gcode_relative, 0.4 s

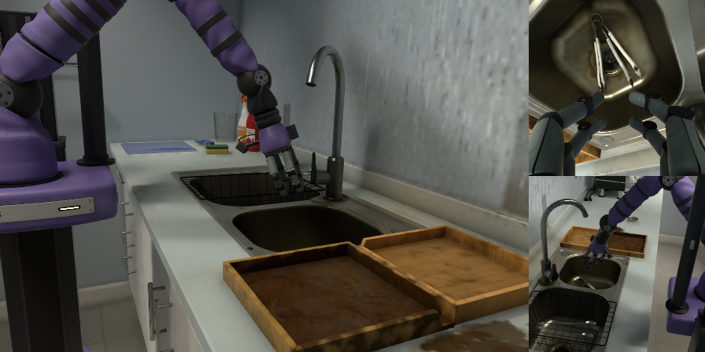R 214 554 894, 19 31 -93, -85 53 0, 30, tips 18 -23 146, 18 23 146, -18 23 147, -18 -23 147. Camera 1023 120 1132, -89 40 -23, 41 91 2

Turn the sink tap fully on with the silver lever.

G91 G1 X-74.2 Y20.6 Z47.9 A2.0 B-1.2 C0.0 S29.7
